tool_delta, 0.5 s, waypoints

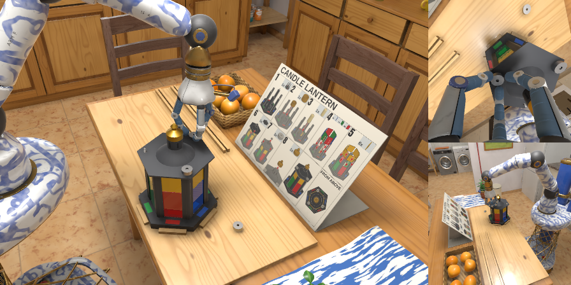R -36 552 755, -5 99 -12, -67 -13 -73, 26, tips 0 -22 146, 17 10 146, -19 10 146. Base. Camera 763, 2 61 79, 100 -3 0

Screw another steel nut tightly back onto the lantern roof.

R499501497501498375502t500500501i502500500m499501500 B500500500
